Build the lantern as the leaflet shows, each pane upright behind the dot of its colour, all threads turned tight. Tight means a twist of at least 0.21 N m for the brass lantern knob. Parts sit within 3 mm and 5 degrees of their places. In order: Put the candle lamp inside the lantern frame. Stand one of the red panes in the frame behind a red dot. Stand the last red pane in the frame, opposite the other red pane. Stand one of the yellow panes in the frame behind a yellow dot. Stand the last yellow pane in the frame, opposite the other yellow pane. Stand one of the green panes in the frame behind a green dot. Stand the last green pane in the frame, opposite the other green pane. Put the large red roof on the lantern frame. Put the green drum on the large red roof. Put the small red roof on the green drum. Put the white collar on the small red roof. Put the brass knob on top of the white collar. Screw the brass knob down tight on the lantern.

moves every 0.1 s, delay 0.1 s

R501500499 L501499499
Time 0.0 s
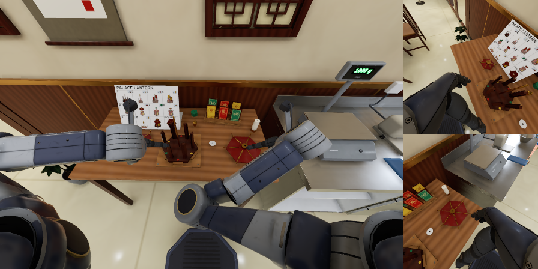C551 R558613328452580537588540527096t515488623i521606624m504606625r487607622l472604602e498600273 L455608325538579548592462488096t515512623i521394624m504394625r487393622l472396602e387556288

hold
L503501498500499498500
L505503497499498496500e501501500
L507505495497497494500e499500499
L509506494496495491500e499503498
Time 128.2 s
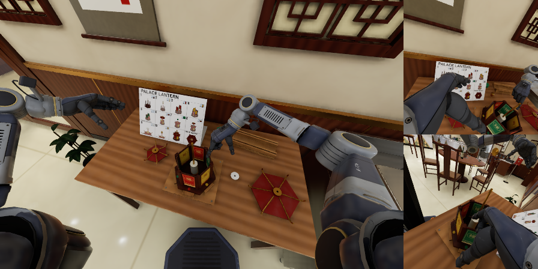C551 R521633333501593464401495484071t515488623i515605624m506544576r490540566l479539560e596581301 L421588347578562488485500401096t515512623i521394624m504394625r487393622l472396602e381591257

R502500498t500504501i500492501
R511502496499502500500t500512502i500489502
R521504493498504500500t500516501i500488501
R532506489497507501500t500512500i500487500
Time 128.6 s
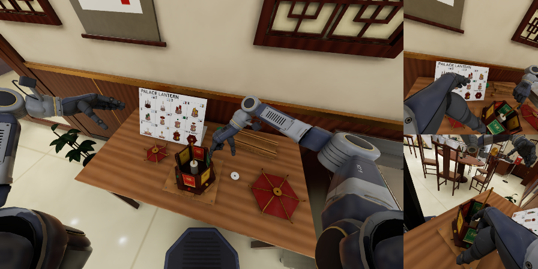C551 R525634332500593462401495487055t515499625i515594626m506543574r490540566l479539560e599582298 L421588347578562488485500401096t515512623i521394624m504394625r487393622l472396602e382591257

R539508487495511501500t500509500i500489500e527507471
R543510486494514501500t500502500i500498500e528506467
R544511486493515502500t500508500i500495500m500500499r500500499l500500499e525508464
R545511485493515502500t500504500i500497500m500500501r500500501l500501500e522510462
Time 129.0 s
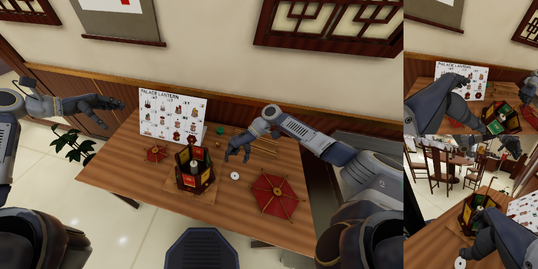C551 R542638326489589456401492508042t515507625i515585626m506543574r490540565l479539560e611586283 L421588347578562488485500401096t515512623i521394624m504394625r487393622l472396602e381591257

R545512486493515501500m500500501r500500501e518508464
R544513486493515501500t500502500i500497500e515506466
R544513486493515501500t500507499i500492499m500500498r500500498l500500498
R543514485492515501500t500501500i500499500m500500499r500500499l500499500
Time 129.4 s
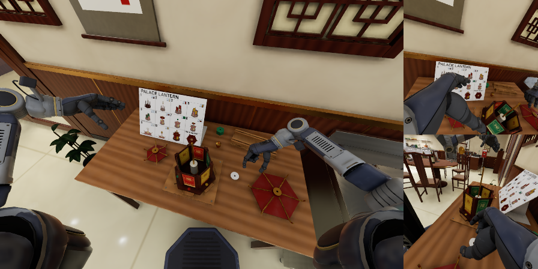C551 R561643320476584451405492531033t515513624i515579625m506543574r490540566l479540559e618589267 L421588347578562488485500401096t515512623i521394624m504394625r487393622l472396602e381591257

R543515485492515501500i499504500r500500501
R543516486493515501500t500497500i500505500m500500501r500500501e505504476
R542518486493515501500i500502500e503503480
R541520486493515501500e501505483
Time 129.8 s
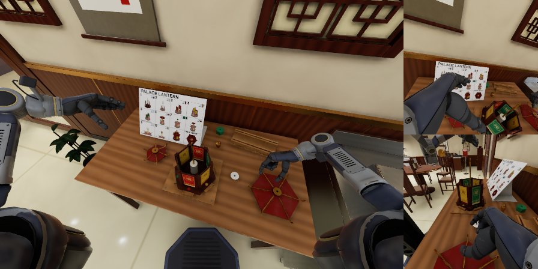C551 R579650314463577449416495553036t515512624i515582625m506543574r490540566l478539560e620592255 L421587347578562488485500401096t515512623i521394624m504394625r487393622l472396602e381591257

R539523487493515501500e498507488
R534525489494513501500e496508494
R527525490495511501500e495508499
R517522493497507500500
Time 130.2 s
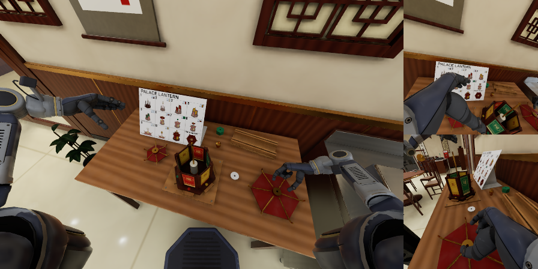C551 R594661309450571451429499570036t515512624i515582625m506543574r490540566l478539560e618595252 L421588347578562488485500401096t515512623i521394624m504394625r487393622l472396602e381591257

R508517497
R503510499
R501504499500500500500
hold
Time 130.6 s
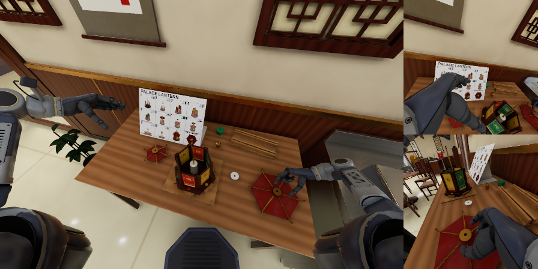C551 R596666308449571451430500572036t515512624i515582625m506543574r490540566l478539560e617598253 L421588347578562488485500401096t515512623i521394624m504394625r487393622l472396602e381591257

hold
hold
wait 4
R498499500
hold
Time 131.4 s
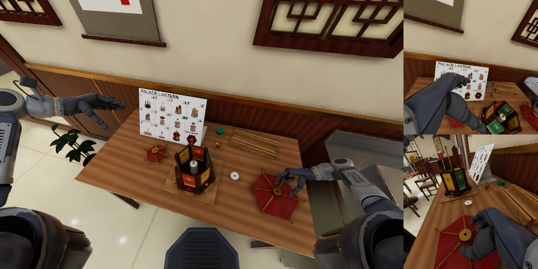C551 R596666308449571451430500572036t515512624i515582625m506543574r490540566l478539560e617598254 L421588347578562488485500401096t515512623i521394624m504394625r487393622l472396602e381591257

R499500499
hold
hold
R493507496500501500500
R487514494
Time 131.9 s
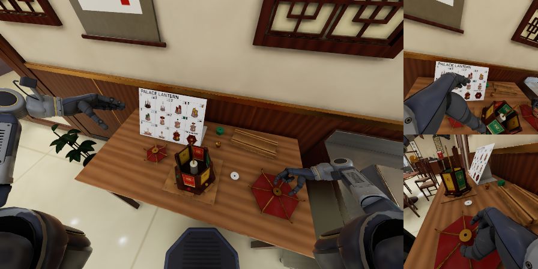C551 R595667308449571451430500572036t515512624i515582625m506543574r490540566l478539560e616598253 L421588347578562488485500401096t515512623i521394624m504394625r487393622l472396602e381591257

R489517495
R496516497
R499510499
hold
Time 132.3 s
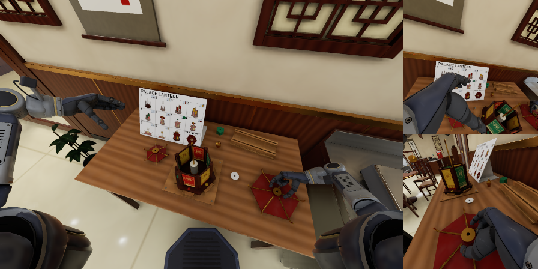C551 R592674307449571451431500572036t515512624i515582625m506543574r490540566l478539560e614602253 L421588347578562488485500401096t515512623i521394624m504394625r487393622l472396602e381591257

R500500499500500499500
hold
hold
hold
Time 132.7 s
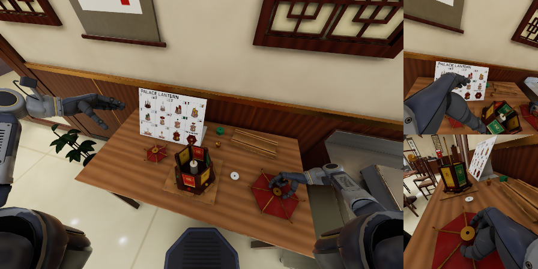C551 R592674307449571451431500572036t515512624i515582625m506543574r490540566l478539560e614602253 L421588347578562488485500401096t515512623i521394624m504394625r487393622l472396602e381591257

Rt500505500i500496500
Rt500506500i500495500
Ri500495500
Rt500504500i500495500
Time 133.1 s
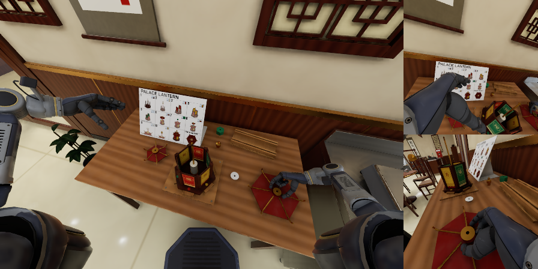C551 R592674307449571451431500572029t515517624i515577625m506543574r490540566l478539560e614602253 L421588347578562488485500401096t515512623i521394624m504394625r487393622l472396602e381591257

Rt500503500i500495500
Rt500503500i500495500
Rt500504500i500495500
Rt500504500i500495500
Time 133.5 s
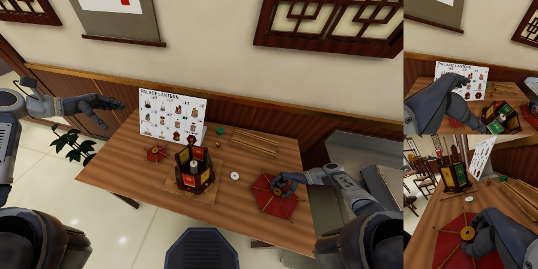C551 R592674307449571451431500572022t515520624i515572625m506543574r490540566l478539560e614602253 L421588347578562488485500401096t515512623i521394624m504394625r487393622l472396602e381591257

Rt500504500i500495500
Rt500504500i500500499
Ri500495499
Rt501511498i502487497m500500498r500500498l501501498
Rt501514496i502483496m500500497r500500497
Rt500511497i501487497m500500497r500500497l501501497
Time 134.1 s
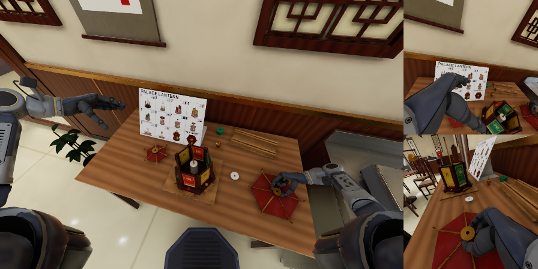C551 R592674307449571451431500572018t515524624i516569625m506543572r490540564l479539558e614602253 L421588347578562488485500401096t515512623i521394624m504394625r487393622l472396602e381591257

R500498499t500508498i500490498m500500497r500500497
R500489499i501491498m500500497r500500497l500500498
R499477500m500500497r500500497l500500498e509489492
R494465501t502511498i502489498m500500497r500500497l500500498e512485488
